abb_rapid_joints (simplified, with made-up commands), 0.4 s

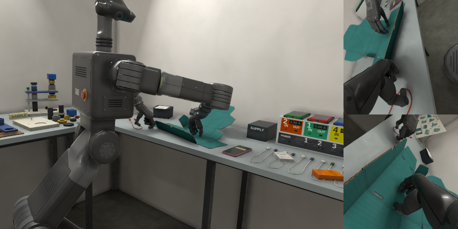R joints 80 25 -94 81 97 -43 -50, 521 -1 20, 25 0 -97, -7 100 -2, 36, tips 15 21 124, 21 72 126, 4 73 125, -12 73 122, -28 75 109. L joints 28 72 -45 130 59 -59 5, 342 258 9, -3 16 -99, -69 71 14, 29, tips 16 -16 107, 16 -77 107, 6 -44 74, -10 -40 66, -22 -39 60. Torso joints 306. Base. Camera -407 -1064 395, 57 80 -19, 82 -57 5
T_ROB_R: MoveAbsJ [80.3,25.2,-94.3,81.3,97.0,-43.4,-49.7], v10, fine, tool0;
T_ROB_R: g_MoveTo 36.3;
T_ROB_R: Set_thumb [15.3,21.3,124.3];
T_ROB_R: Set_index [20.7,72.5,125.9];
T_ROB_R: Set_middle [4.1,72.6,125.5];
T_ROB_R: Set_ring [-12.4,73.2,121.7];
T_ROB_R: Set_little [-27.5,74.9,108.9];
T_ROB_L: MoveAbsJ [27.8,72.3,-44.7,129.6,59.0,-58.6,5.1], v10, fine, tool0;
T_ROB_L: g_MoveTo 29.3;
T_ROB_L: Set_thumb [15.9,-16.3,106.8];
T_ROB_L: Set_index [16.0,-77.4,107.1];
T_ROB_L: Set_middle [6.3,-43.6,74.5];
T_ROB_L: Set_ring [-10.1,-40.1,66.4];
T_ROB_L: Set_little [-21.6,-39.1,59.9];
Set_torso [305.6];
Set_base [0.0,0.0,0.0];

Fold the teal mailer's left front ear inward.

T_ROB_R: MoveAbsJ [79.9,24.9,-95.2,80.8,96.3,-43.9,-49.6], v30, fine, tool0;
T_ROB_R: g_MoveTo 35.8;
T_ROB_R: Set_thumb [15.4,21.2,124.3];
T_ROB_R: Set_index [21.9,70.1,126.1];
T_ROB_R: Set_middle [4.1,72.8,125.5];
T_ROB_R: Set_ring [-12.4,73.1,121.7];
T_ROB_R: Set_little [-27.5,75.6,108.9];
T_ROB_L: MoveAbsJ [36.3,67.5,-46.6,120.1,67.1,-63.9,-6.8], v150, fine, tool0;
T_ROB_L: g_MoveTo 29.0;
T_ROB_L: Set_thumb [15.9,-16.3,106.7];
T_ROB_L: Set_index [15.9,-78.1,107.2];
T_ROB_L: Set_ring [-10.2,-40.1,66.6];
T_ROB_L: Set_little [-21.0,-39.2,60.2];
Set_base [-0.2,0.0,0.0];
